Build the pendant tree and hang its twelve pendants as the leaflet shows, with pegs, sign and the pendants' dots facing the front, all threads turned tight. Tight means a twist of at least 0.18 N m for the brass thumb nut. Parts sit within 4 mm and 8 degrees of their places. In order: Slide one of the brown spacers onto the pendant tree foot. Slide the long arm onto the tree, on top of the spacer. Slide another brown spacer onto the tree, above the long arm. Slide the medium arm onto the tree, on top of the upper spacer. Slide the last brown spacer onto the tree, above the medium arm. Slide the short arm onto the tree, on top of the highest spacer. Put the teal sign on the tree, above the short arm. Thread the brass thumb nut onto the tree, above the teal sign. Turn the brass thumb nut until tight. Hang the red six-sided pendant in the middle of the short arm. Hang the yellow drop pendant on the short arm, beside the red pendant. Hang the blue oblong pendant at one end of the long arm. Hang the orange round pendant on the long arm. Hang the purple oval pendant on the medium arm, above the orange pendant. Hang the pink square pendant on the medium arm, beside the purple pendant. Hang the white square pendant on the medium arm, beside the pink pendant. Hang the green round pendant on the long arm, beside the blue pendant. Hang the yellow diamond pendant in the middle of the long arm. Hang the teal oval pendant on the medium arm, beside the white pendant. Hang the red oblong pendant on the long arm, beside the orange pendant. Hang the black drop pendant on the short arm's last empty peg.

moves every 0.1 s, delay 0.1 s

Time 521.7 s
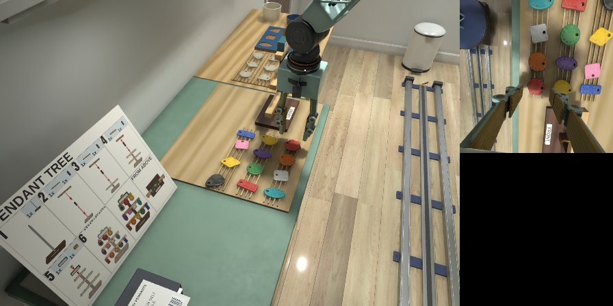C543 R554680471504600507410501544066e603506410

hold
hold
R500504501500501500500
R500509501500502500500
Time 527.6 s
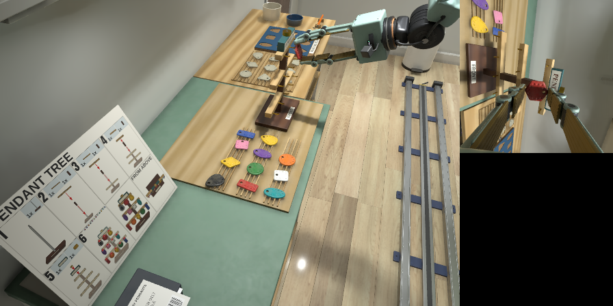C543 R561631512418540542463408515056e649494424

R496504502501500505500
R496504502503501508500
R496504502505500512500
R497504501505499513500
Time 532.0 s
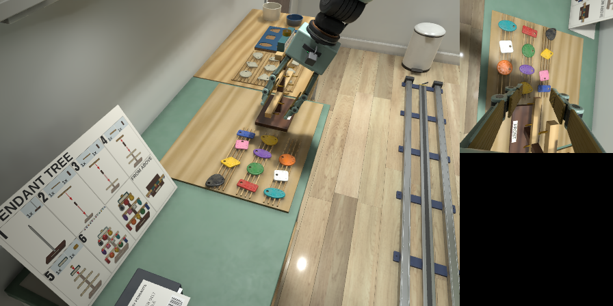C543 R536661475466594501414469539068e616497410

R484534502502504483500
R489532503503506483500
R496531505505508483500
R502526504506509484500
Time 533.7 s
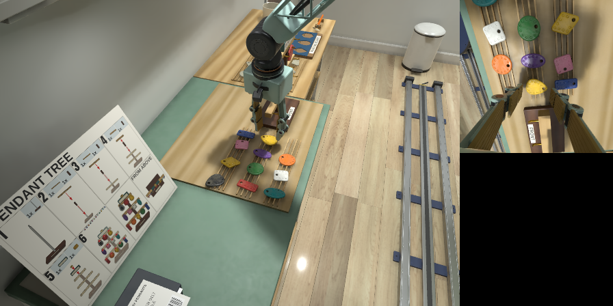C543 R534686478511598515418500558068e588519411

R502516502
R501510501
R500506501
hold
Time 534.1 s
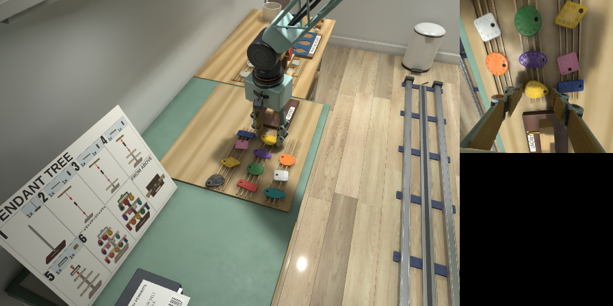C543 R535692479511598515418500558068e587522413

hold
hold
hold
R500500500500500500487
hold
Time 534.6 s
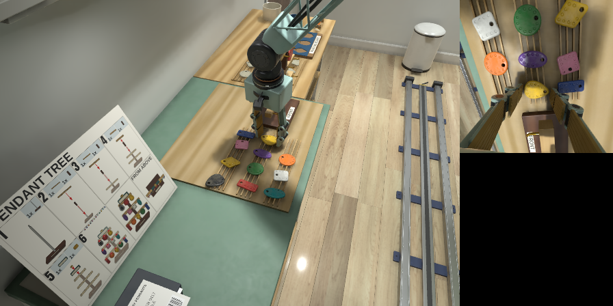C543 R535692479510598515418500558068e587522413

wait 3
R500500500500500500495
hold
hold
R500497500
R500492499
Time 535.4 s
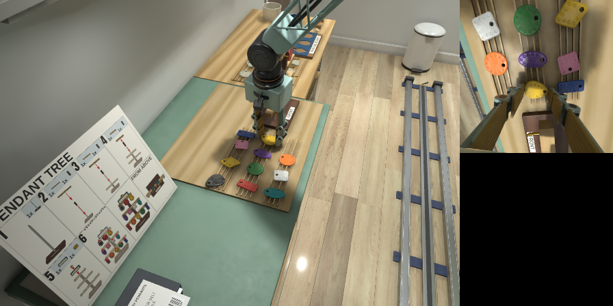C543 R535692479510598515418500558060e587522413

R498485497499498501500
R495480495499496502500
R493478491499492505500
R493476487499488507500
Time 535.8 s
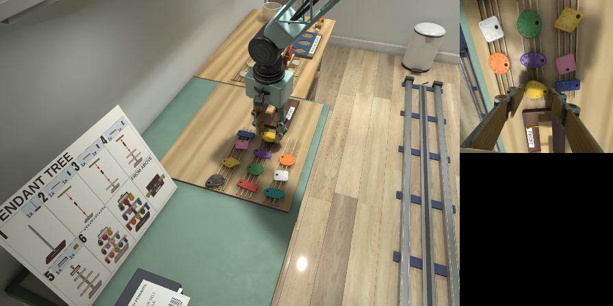C543 R534685478508599515416498555060e590516410

R500469486499487511500
R508462488499488513500
R520456494499491514500
R527453502500494513500
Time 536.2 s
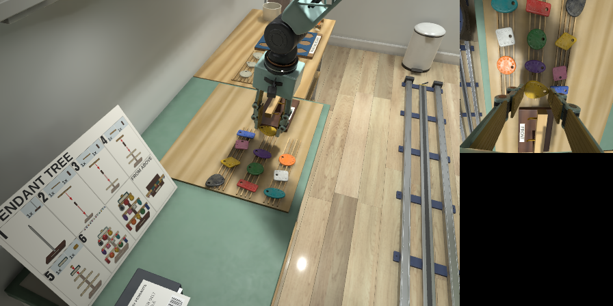C543 R535672473490598516409485539060e604500403

R533454509500496512500
R535454514501497511500
R536458520501498511500
R535460524502499511500
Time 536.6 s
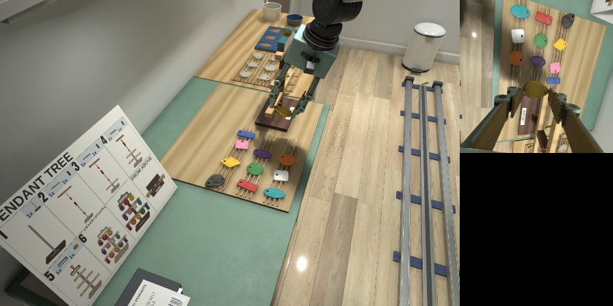C543 R548653476472595517411468533060e625486400

R534463529503500511500
R532466531504501511500
R529471533504501511500
R526475535505501511500
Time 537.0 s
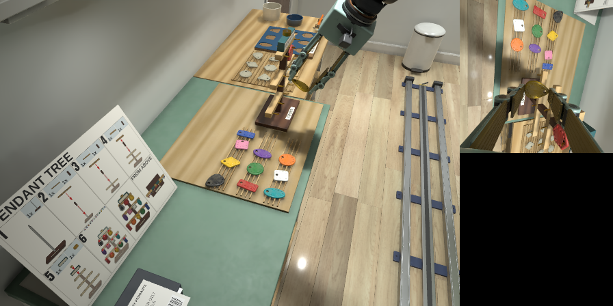C543 R562639488458588521418453532060e642479399

R522480536506501511500
R518484537506502512500
R515486538507503513500
R511490537507503513500
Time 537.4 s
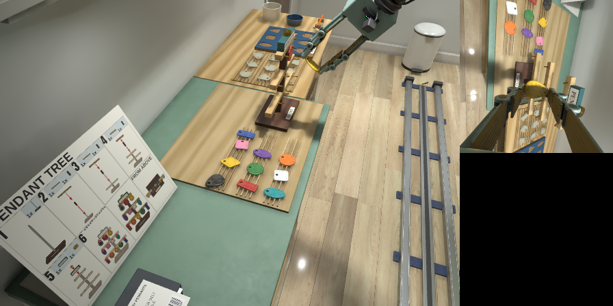C543 R570630502445579527427438529060e651480405

R508494535508503513500
R505496533509504513500
R501499530509505514500
R498502527509505514500
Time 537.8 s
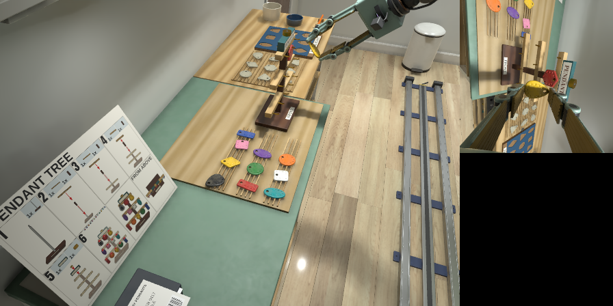C543 R574628517433565537440424525060e655484414

R494505522510504514500
R491506517510504514500
R491506510507503512500
R492505505505502508500
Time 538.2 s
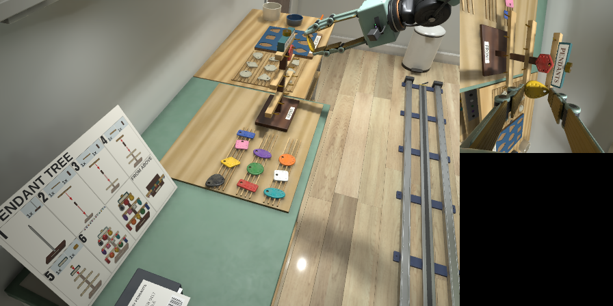C543 R571629525426546548457412518060e654492424

R495503500502500504500
R497501499501500502500
hold
R499501499
